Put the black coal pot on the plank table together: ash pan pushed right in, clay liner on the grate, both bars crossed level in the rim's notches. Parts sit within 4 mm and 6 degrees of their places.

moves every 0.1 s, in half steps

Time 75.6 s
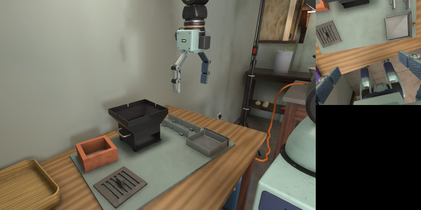C521 R525546402500600499573500569138e581445343

hold
R502502504
R509506509500498500500
R518518520500488500500
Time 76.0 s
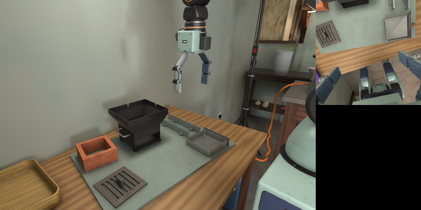C521 R526547404500600499571500570138e581445343

R530532534500478500460
R538544544500470500460
R543552550500464500460
R546556552502462501460
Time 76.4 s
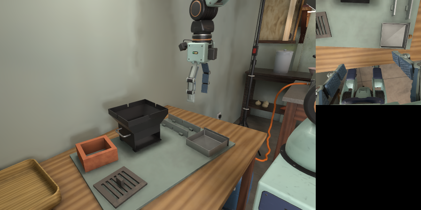C521 R533556412500600499556501583116e577446348

R546554552502462501460
R546554552503462500460
R545554551503462500460
R545556551500462500471
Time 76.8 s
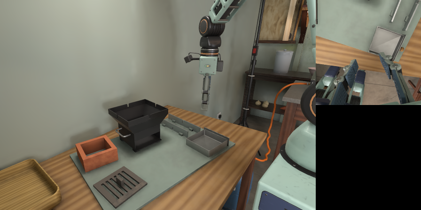C521 R543568424499600499530501595058e572448358

R545554551500462500500
R545556551503460500500
R545554551503460500500
R545554551502462501500
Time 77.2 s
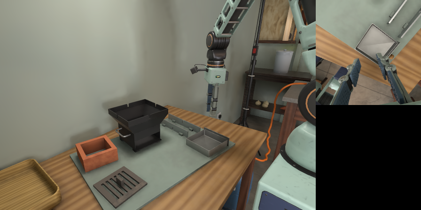C521 R554582436499600499497501600044e569453371

R545556554502462501500
R545556551502462501500
R543556550500460500500
R544554549501462498500
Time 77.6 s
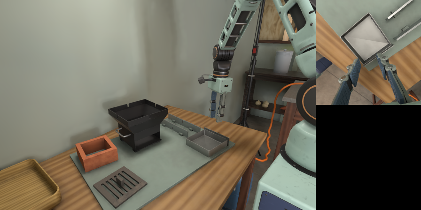C521 R563594448498600498468501595044e571461386

R543556550503462500500
R541554546502462501500
R539554545500464500500
R529546535500470500500
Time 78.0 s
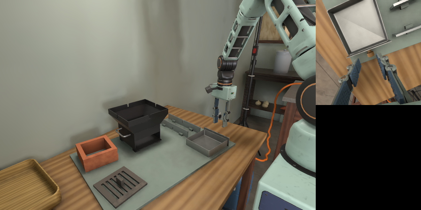C521 R572606458499600498444501583044e576470399

R516536519502480501500
R505524506503488500500
R500514500
R497508500
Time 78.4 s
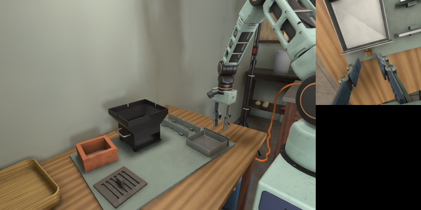C521 R573611459499600498437500578044e578474403

R498502499
hold
hold
R500502500
R498510499
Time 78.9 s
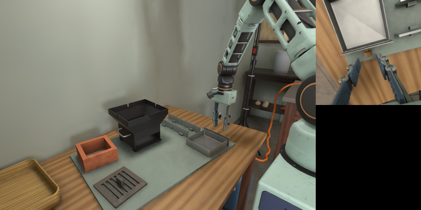C521 R573611459499600499438500578044e578474403

R497520498499500502500
R494538498
R492552497
R489544492
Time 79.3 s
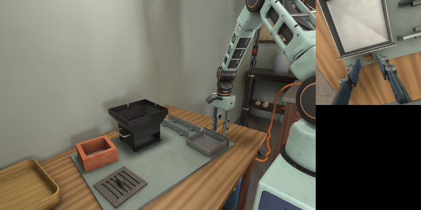C521 R572617459498600498438500578044e578479407

R487528491502500501500
R490512493
R493504495
R495502497
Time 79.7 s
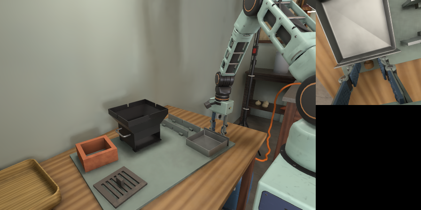C521 R570623457497600499438500578044e577481408

hold
hold
R500500500499500502460
R500500500500500500490
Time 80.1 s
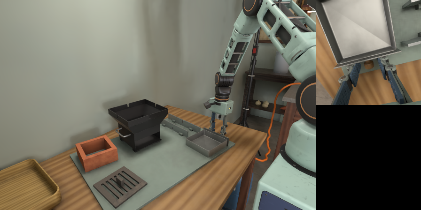C521 R569623457497600498438499578044e577481408

R500500500500500500490
R500500500500500500464
hold
hold
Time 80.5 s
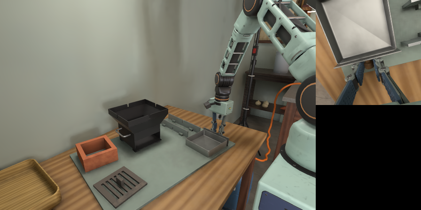C521 R569623457497600498438499578023e577481408

hold
hold
hold
hold
R500488500
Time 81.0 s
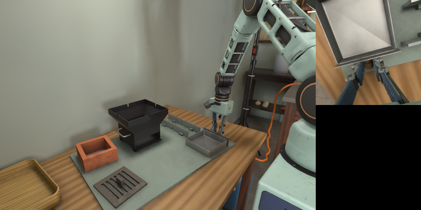C521 R569623457497600498438499578022e577481408

R501478498
R501472496500504500500e492482484
R497474490499510502500
R487480481499520502500
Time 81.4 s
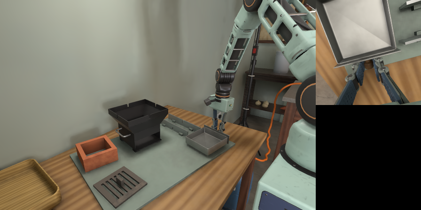C521 R569618456497600499441499580022e576477405

R478490469499528502500
R470496459499532502500
R465498456496536502500
R462498453496538502500
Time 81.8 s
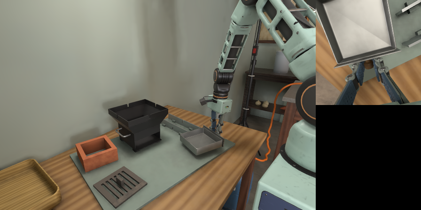C521 R563617448497600499462499592022e570473401

R460498452498538503500
R457498450498536503500
R456498451498536503500
R453498452499536502500
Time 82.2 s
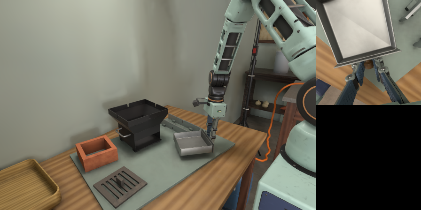C521 R554617437496600500490500600022e563470395

R452498451499536502500
R448500448499538502500
R447498450499538504500
R445498453499536504500
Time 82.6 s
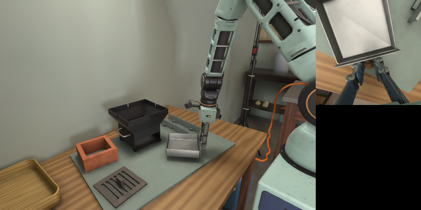C521 R543617426495600501519500598022e555468389

R443498452499536504500
R440500453499538502500e445498453
R438498456500538503500e441500448
R435498456500536503500e449502451
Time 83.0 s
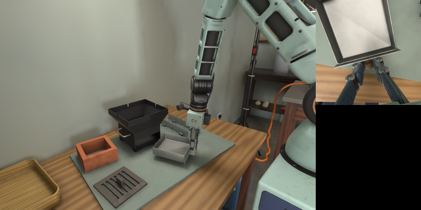C521 R530617416495600503546500589022e543468379

R437498460500536503500e456504454
R434498465500538503500e456506451
R436498472500536503500e458510453
R446498483500530503500e466510461
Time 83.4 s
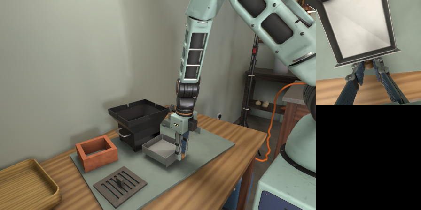C521 R518618409496600504567500574022e532469367

R460498494502524504500e477510474
R476498503503514502500e488506486
R488498504502506501500e495504497
R495498504502502501500e502500501
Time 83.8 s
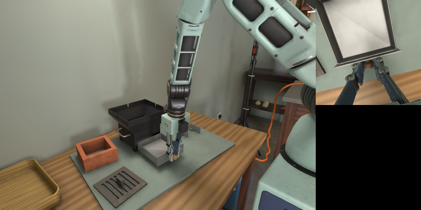C521 R511618408496600505578500563022e528472363

Re503498502
hold
hold
R500500503500502500500
